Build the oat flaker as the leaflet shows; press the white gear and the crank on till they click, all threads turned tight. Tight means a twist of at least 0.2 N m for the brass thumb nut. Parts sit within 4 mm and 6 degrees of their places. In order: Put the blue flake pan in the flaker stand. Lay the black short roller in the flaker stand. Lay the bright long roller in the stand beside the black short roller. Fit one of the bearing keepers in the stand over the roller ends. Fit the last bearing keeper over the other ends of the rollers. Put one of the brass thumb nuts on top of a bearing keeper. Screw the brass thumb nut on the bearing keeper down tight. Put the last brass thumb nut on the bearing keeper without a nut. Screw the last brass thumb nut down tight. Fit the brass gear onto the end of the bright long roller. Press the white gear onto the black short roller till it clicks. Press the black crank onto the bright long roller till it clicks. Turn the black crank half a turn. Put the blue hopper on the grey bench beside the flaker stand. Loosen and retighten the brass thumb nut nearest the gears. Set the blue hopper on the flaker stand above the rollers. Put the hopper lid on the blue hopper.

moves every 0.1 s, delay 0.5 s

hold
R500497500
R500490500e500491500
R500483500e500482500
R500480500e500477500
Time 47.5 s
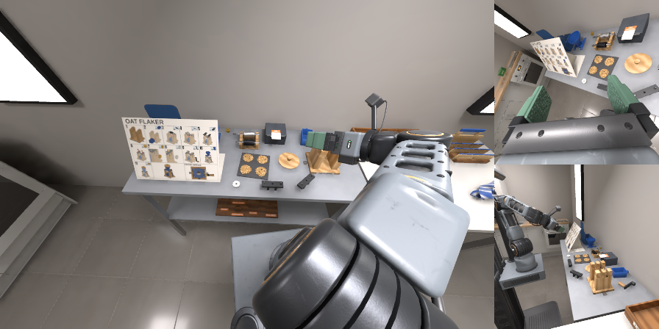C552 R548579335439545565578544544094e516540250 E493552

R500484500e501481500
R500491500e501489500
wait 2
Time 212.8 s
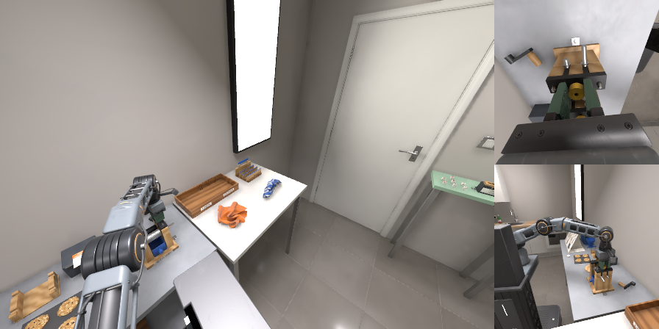C529 R396647389499600500579501439025e426590310 E370529

R501500500499558500500
R501500500500558500500
R501500500500557499500
R500500501500557499500
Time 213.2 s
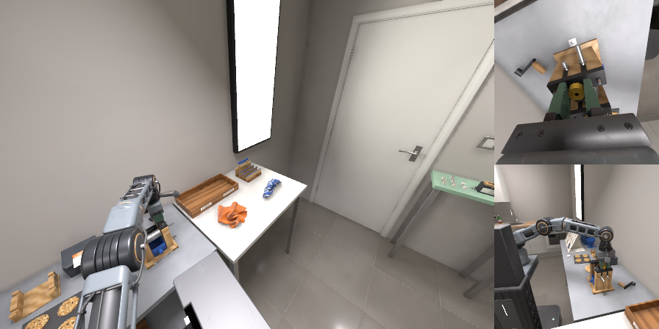C529 R396647389500600501546501411025e426590310 E370529

R500500501500557500500
R500500501501557500500
R500500501501557500500
R500500501501557500500
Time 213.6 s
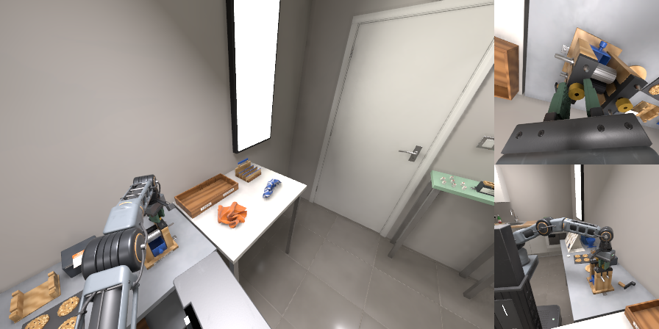C529 R396647389500600500464500407025e425590310 E370529

R500500502501558500500
R501500502500558500500
R501500502500558500500
R501500502501557500500
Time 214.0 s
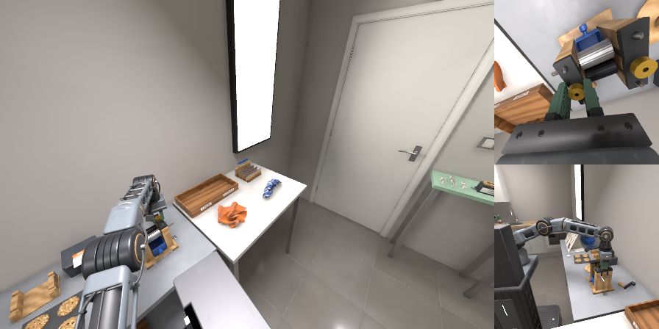C529 R396647389500600500406500465025e425591310 E370529

R502500502501558499500
R502500501500558499500
R502500501500558500500
R502500501500557500500
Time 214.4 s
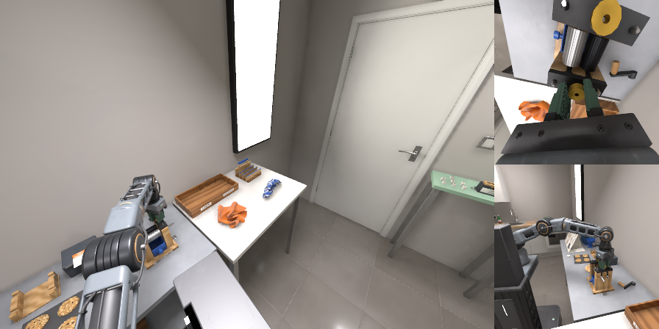C529 R396647389500600499412500547025e425591310 E370529

R502500501500558499500
R502500500500558499500
R502500500500557499500
R502500500500557500500
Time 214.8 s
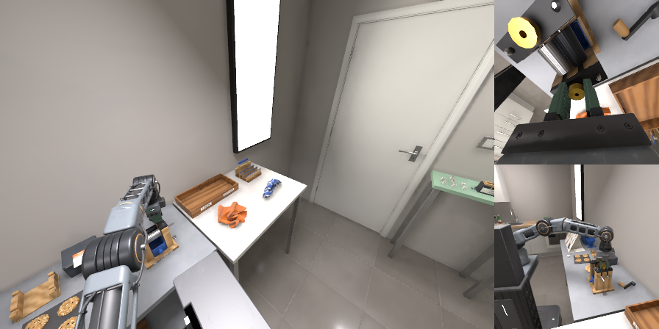C529 R396647389500600500476500597025e425591310 E370529

R502500500500545500500
R502500500500522499500
R502500499500506499500
hold
